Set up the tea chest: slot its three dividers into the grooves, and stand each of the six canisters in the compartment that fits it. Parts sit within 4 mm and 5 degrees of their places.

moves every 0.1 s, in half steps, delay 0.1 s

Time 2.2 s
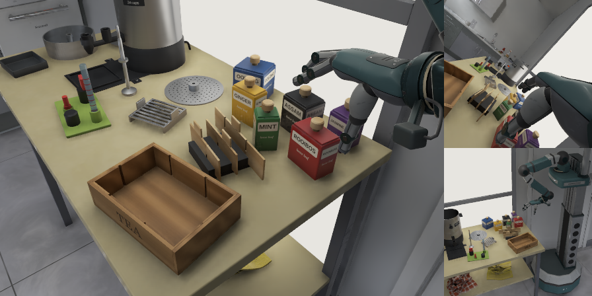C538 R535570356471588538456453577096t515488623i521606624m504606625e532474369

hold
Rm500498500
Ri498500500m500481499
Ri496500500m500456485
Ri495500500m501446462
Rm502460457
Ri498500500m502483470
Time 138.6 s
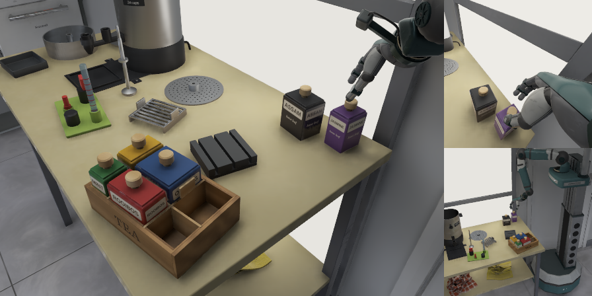C538 R563586401463592516542500591046t516516624i524577625m506577625e572452384

R501514498t499506500i499495500m500496500
R500530500
R500538500t500505500i500496500m500496500
R500536500t500504500i500496500m500496500
R500522500t500504500i500496500m500496500
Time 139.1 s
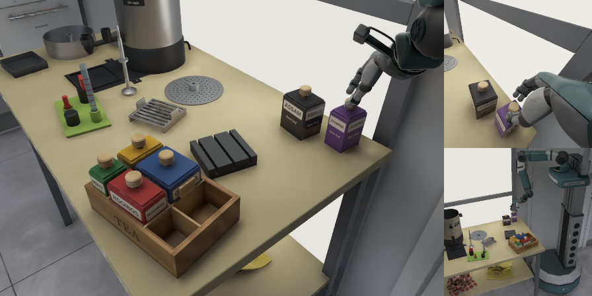C538 R563593401463592516542500591034t515523624i523572625m506572625e572459384

Rt500504500i500496500m500496500
Rt500504500i500496500m500496500
Rt500504500i500496500m500496500
Rt500504500i500496500m500496500
Rt500504500i500496500m500496500
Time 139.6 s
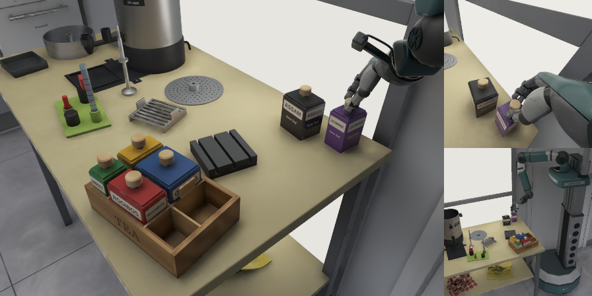C538 R563594401463592516542500591022t515529624i523565625m506566625e572460384

Rt500504500i500496500m500496500
Rt500499500i500496500m500501500
Rt500503499i500500499m500499500
Rt501508498i500499499m500498499
R500500500499496496500t501510498i500498500m500496499
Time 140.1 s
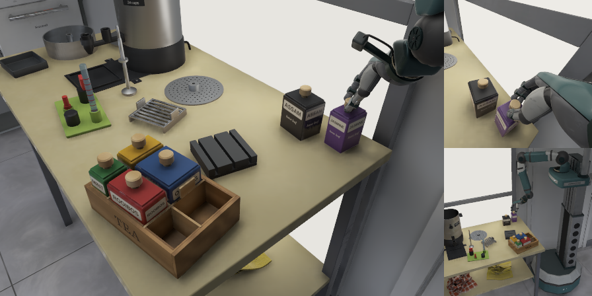C538 R563594401464592516542500591019t515530624i524563625m506565625e572460384

R499498502497490491500i499497500
R497498503494482484500t500507498i499496499
R497498503494476479500
R497498503492472477500
R496498501494470477500
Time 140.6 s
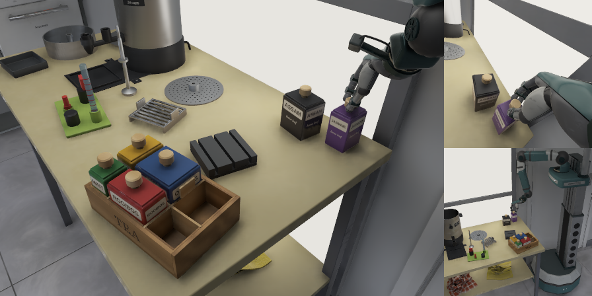C538 R563594401475597507525500597018t515531624i523563625m506565625e571457384

R495498503496470478500
R496500501496470478500
R496500501498468479500
R496500501498468479500
R496500501500468479500
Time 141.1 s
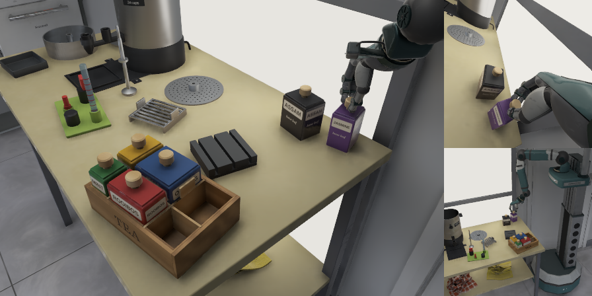C538 R562594401494600500498500600017t515531624i523563625m506565625e569454383

R496500499502468480500
R496500499504468478500
R496500499504468478500
R496500499506470479500
R497500497506470479500
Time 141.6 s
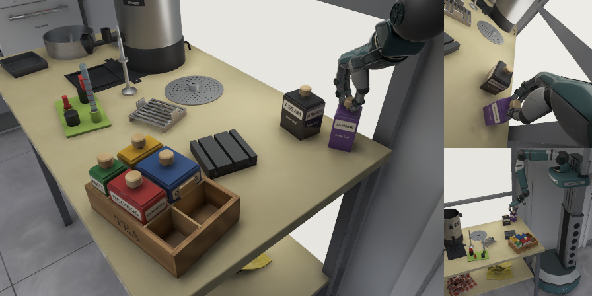C538 R562594402513599505470499595017t515531624i523562625m506565626e566453383

R497502497506470479500
R497502497508470480500
R497502497510470480500
R497502495512472481500m500495498
R497500497511478485500
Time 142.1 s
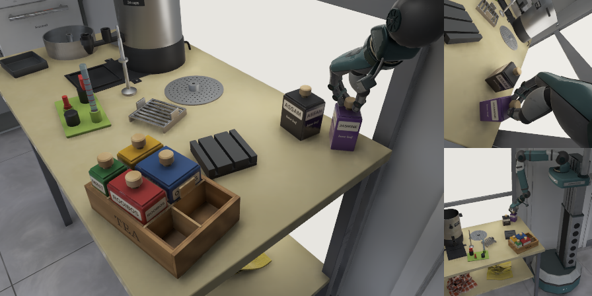C538 R562594401528594518446500584017t515532624i523562625m506565626e564456383

R499500498507484490500
R500500500504492495500
hold
hold
R502496501497506503500
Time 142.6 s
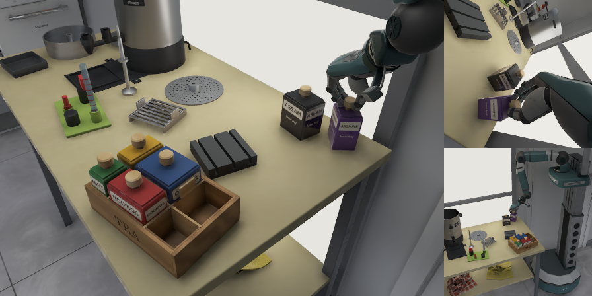C538 R562594401531592523440500580017t515531624i523562625m507565626e563457383

R502490501495512509500
R503478503492516512500
R503468503492518512500
R501448502493512508500
R500432500497506503500t500507498
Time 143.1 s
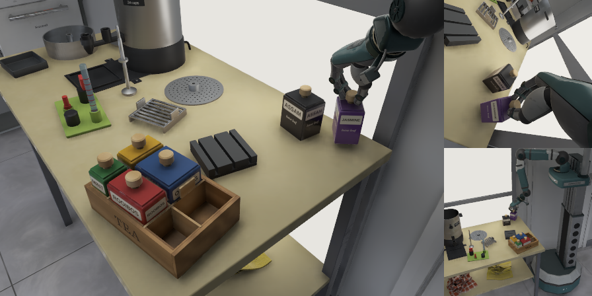C538 R562587401525596515450500587017t515531624i523562625m507565625e564448383

R500422500t500508498m499494497
R499424498500500500500t500510497i500496499
R482434482500494500500
R460448465500488500500m500494498
R437464445500480500500
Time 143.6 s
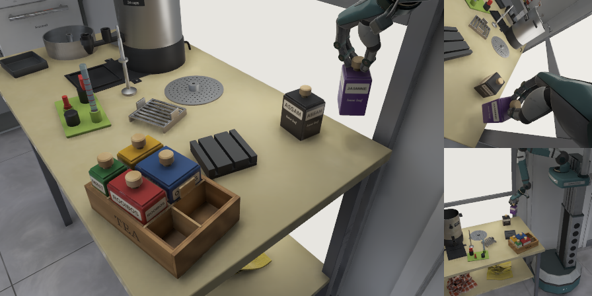C538 R558569398524596515447500585016t515532624i524562625m506564625e561430379

R422476433499476502500
R416486426499472502500
R415488428499470502500
R415490428500468500500
R417492429499468502500
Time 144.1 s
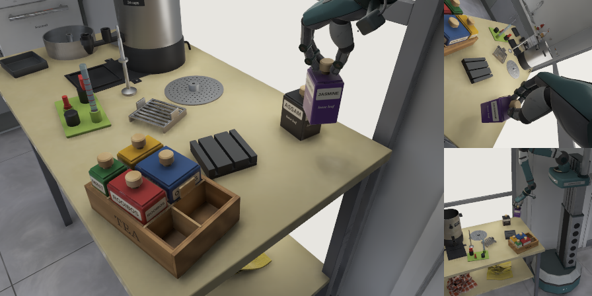C538 R537565380519596521428499569016t515532624i524562625m506564625e542428371

R416492426498468501500
R416494426498466501500
R417494429499466502500
R417496429499466502500
R418496427499466502500
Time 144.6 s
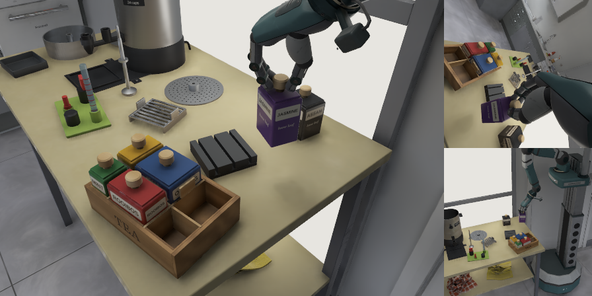C538 R516563363512596525411499545016t515532624i524562625m506564625e522427357

R418498427498466501500
R418498427498468501500
R416500426498468501500
R414500426499468502500
R416504426499470502500
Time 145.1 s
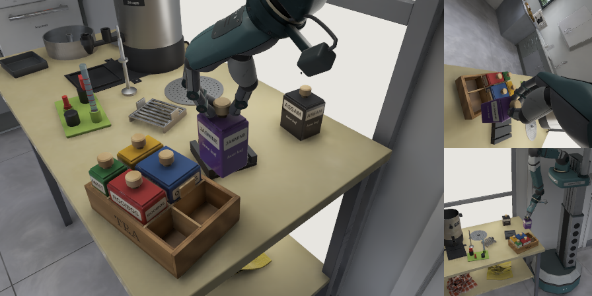C538 R495563345504596526402499517016t515532624i524562625m506564625e507425338

R424508433498474501500
R438512444498480501500
R463514464t499509498i499496499m500493497
R484516483498496501500
R497516495
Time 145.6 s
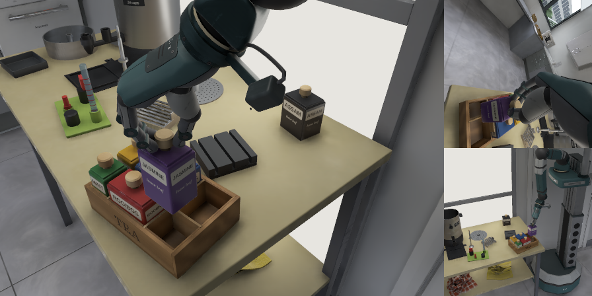C538 R482567333500597526400499503016t515531624i524561625m506564625e501427326

R501514498
R501508498
hold
R500500500
hold
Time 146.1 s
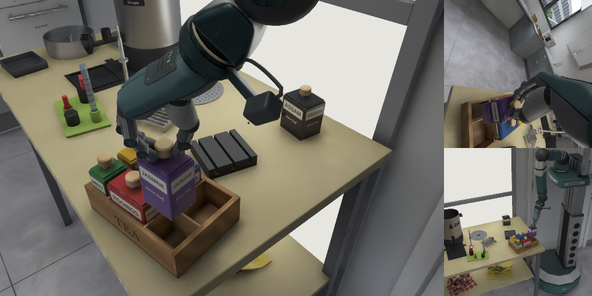C538 R482569333500597525400499503016t515531624i524561625m506564625e500430326

R500500500
R497504497497502497500
R495512494493504494500
R495520494493504494500
R497526497
R498532499499500498500t501510497i499497499m500494498
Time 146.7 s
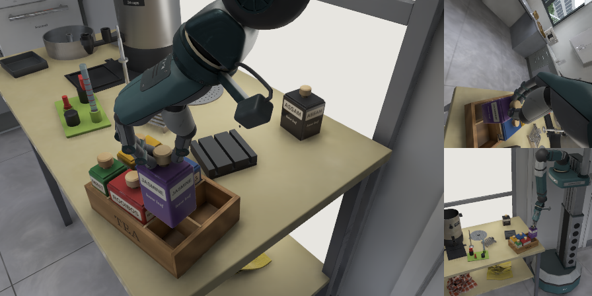C538 R481572332503598522400502505016t515531624i524561625m506564625e500432326

R500536500
R500530500
R500522500
R502518501
R500514500
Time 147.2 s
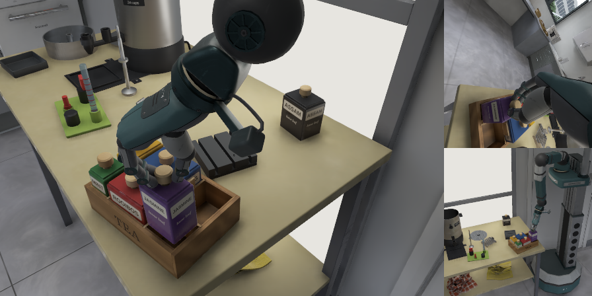C538 R481580332504598521400503505016t515531624i523562625m506564625e498439327

R500508500
hold
hold
hold
R502514501
R502530501
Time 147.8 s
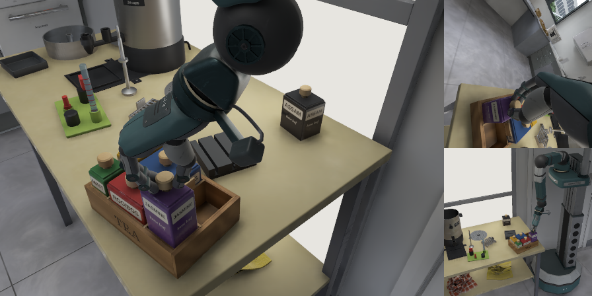C538 R481581332504598521400503505016t515531624i523562625m506564625e498441327

R502542501
R499544502
R500536500
R502524501
R502512501
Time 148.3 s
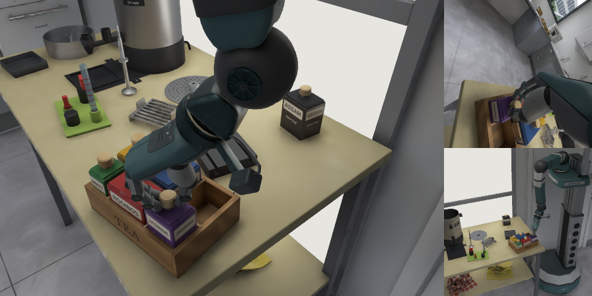C538 R481591332504598521400503505016t515531624i523562625m506564625e497451327

hold
hold
R500498500t501507498i500498499m500495498
R500496500t500502500i500499500m500498500
R500490500t500499500i500501500m500501500
R500484500t500497500i500503500m500503500
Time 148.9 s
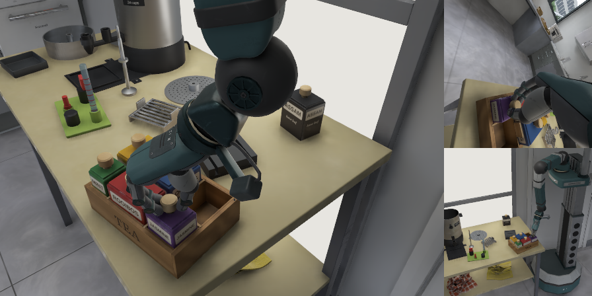C538 R481592332504598521400503505018t515530625i524562625m506564625e497451327

Rt500495500i500505500m500505500
R502494501t500485500i500514501m500514500
Rt500488500m500511500
hold
Rm500501500
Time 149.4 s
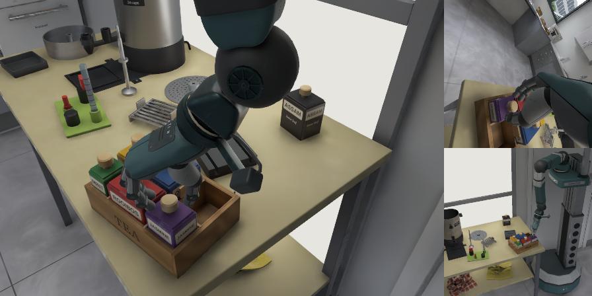C538 R481590332504598522400503505044t515517625i524576626m506577625e497449327

R500498500
R500484500
R502466501498504501500
R505464510494514505500i500501500
R515476521489526507500
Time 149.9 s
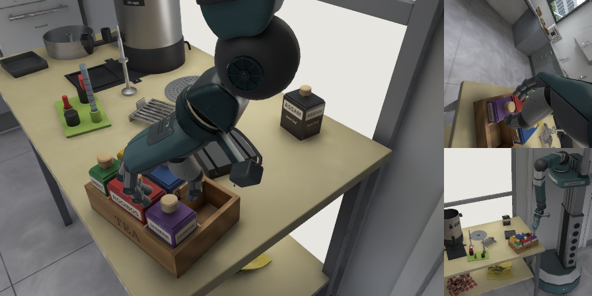C538 R481585332504598520400502507046t515516624i524577626m506578625e498444328

R523486534487532509500
R530490545487536509500
R538492553488538507500
R543492559489538507500
R545492564491538508500
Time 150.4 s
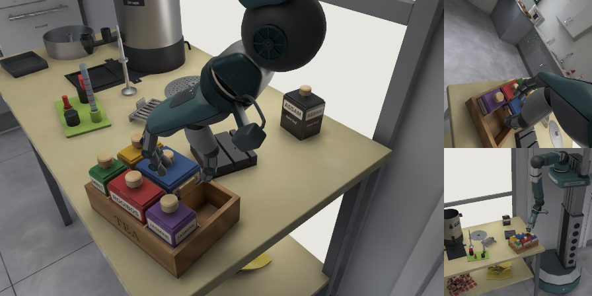C538 R488582342501600508407498537047t515516624i524578626m506578625e503443339

R549496565492538506500
R551496568494538507500
R553496568494538507500
R552498570494538507500
R552498570496538507500
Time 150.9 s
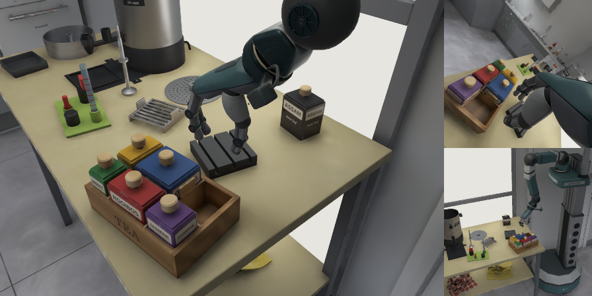C538 R500581358496600501425496566047t515516624i524578626m506578625e514443354

R554500571496538507500
R556500571496538507500
R555500573496538507500
R557500574497536510500
R557500574497536510500
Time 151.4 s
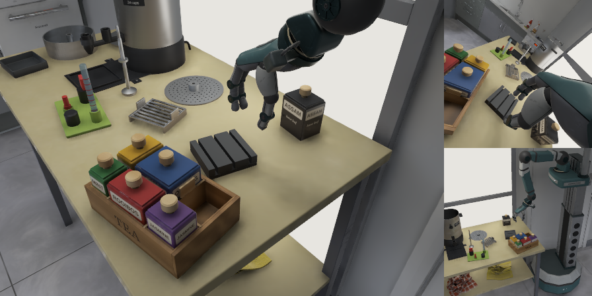C538 R513581376489599499451495587047t515516624i524578626m506578625e528443368

R560502572495538509500
R559504574495536509500
R560504572497536510500
R560506572498536512500
R560506572498536512500
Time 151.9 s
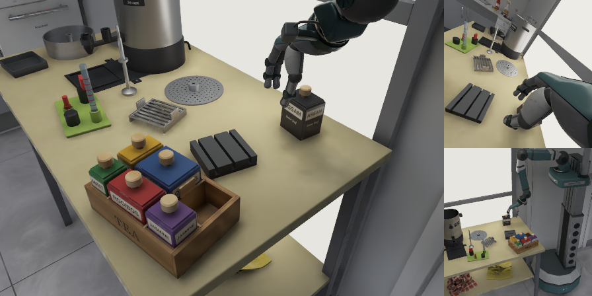C538 R527581394480598501483496598047t515516624i524578626m506578625e544444376

R556508569498536514500
R555510567498536514500
R550512557497534516500
R544512549499532516500
R531512530499526516500
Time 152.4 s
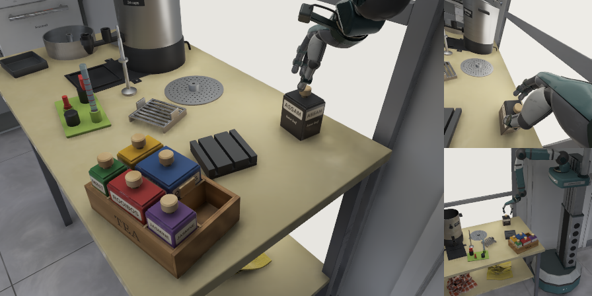C538 R540584411468594506515498599047t515516624i524578626m506578625e556448381

R518510516500520513500
R508506507500510508500
hold
R502500501500500500500
hold
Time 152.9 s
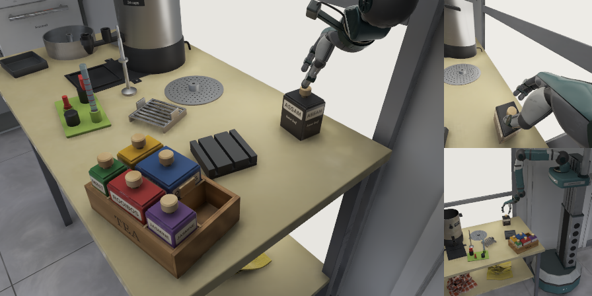C538 R543586415461592510527500596047t515516624i524578626m506578625e558450382

R500502500t500505500i500494500m500495500
R501514498
R501528498t500505500i500494500m500495500
R500536500t500505500i500493500m500495500
R500536500t500504500i500494500m500495500
R500524500t500504500i500493500m500495500
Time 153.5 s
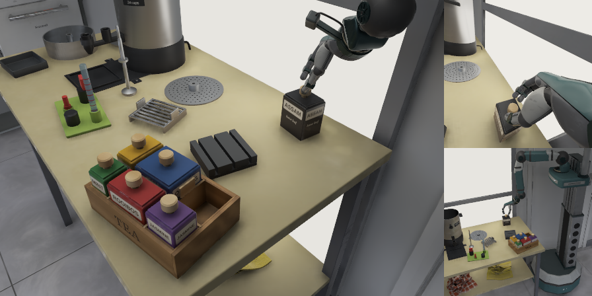C538 R543591414461592510526500596032t515522625i524568626m506570625e558457382

R500510500t500505500i500493500m500495500
Rt500505500i500493500m500495500
Rt500505500i500493500m500495500
Rt500505500i500499499m500495500
Rt500500499m500495500
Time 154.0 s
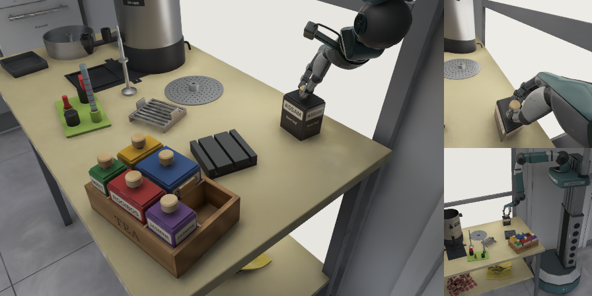C538 R543594414461592511526500596019t515528625i524560626m506563626e558458382

Rt500505499i499495499m500499499
Rt500510497i499492498m500498498
hold
Rt501510498i499495499m500497499
R499500502499496496500i499495499
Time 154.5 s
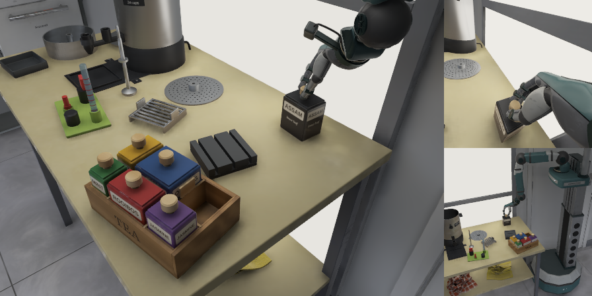C538 R543594414461592510526500596017t514528624i524558626m506562625e558458382

R499498502498490491500
R498498501496482484500t502509498i499494498
R496498501496476480500
R495498503497472476500
R495498503499470477500
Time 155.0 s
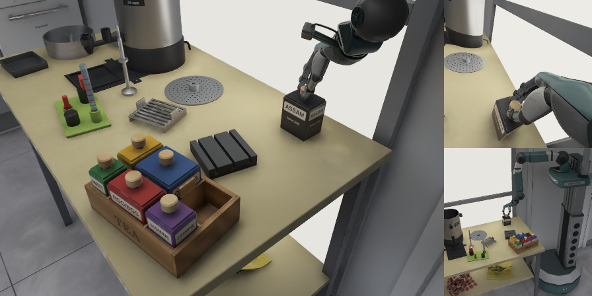C538 R542593414472596504513500599017t515529625i525558626m506562625e557455382

R496500501499470477500m500496498
R496500501501470477500
R496498501503470478500t501510497
R496498501503468478500
R496500501503468478500
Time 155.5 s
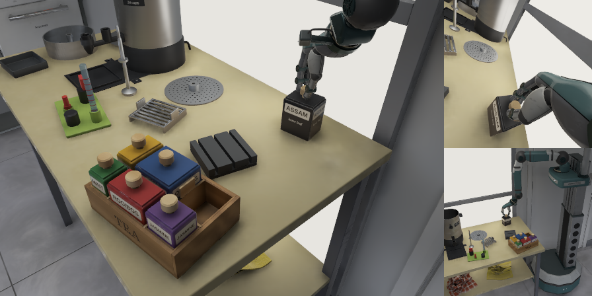C538 R542593415492600500486499599016t516529624i525558626m507562625e556453381

R496500499504470478500
R497500497506470479500t500511497i498494498
R497500497508470480500
R497500497508468480500
R497500497510468480500m500495498
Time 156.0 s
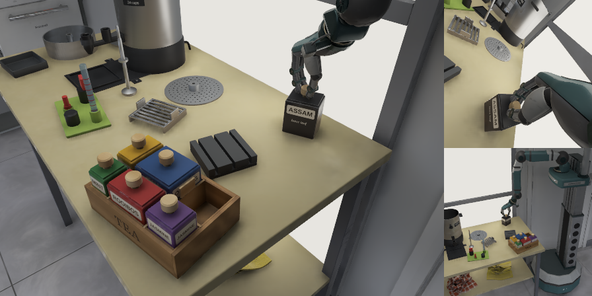C538 R542593415510599505459500591016t516529624i524558626m507562625e554453381

R497500497512470481500
R497502497512470481500
R499502498514470481500
R499502496514472481500
R499500496513478485500
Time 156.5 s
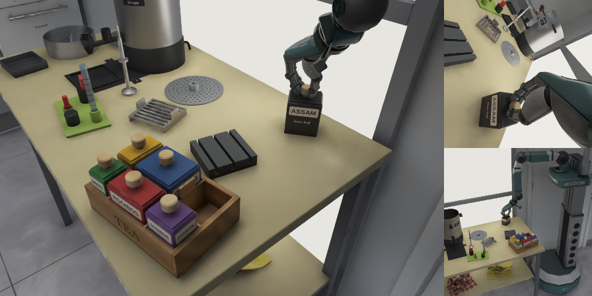C538 R542594414524595521436500576016t516529624i524557626m507562625e551455380

R499500498509484490500
R500500500506492495500
hold
hold
hold
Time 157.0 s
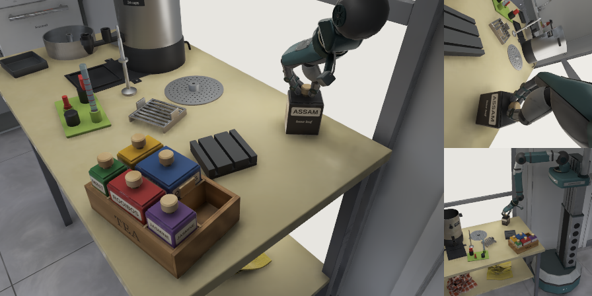C538 R542593414528592529429500570015t516529624i524557625m507562625e551455380

hold
Rt500506499i500497499m500497499
Rt500501500i500499500m500499500
Rt500498500i500502500m500502500
Rt500496500i500505500m500504500
Rt500491500i500514500m500509500
Ri500515500m500510500
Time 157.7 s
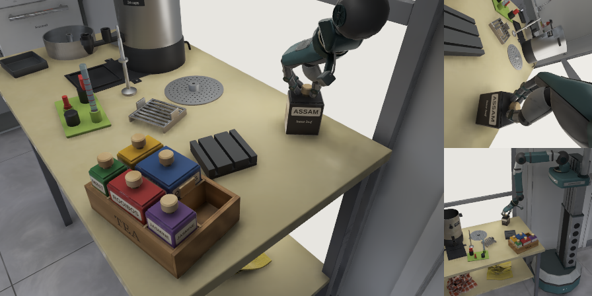C538 R542593414528592529429500570026t515524624i524563626m507567626e551455380

Rt500496500i500510500m500506500
hold
Rt500501500
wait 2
R502500501497504503500
R503500503492510506500
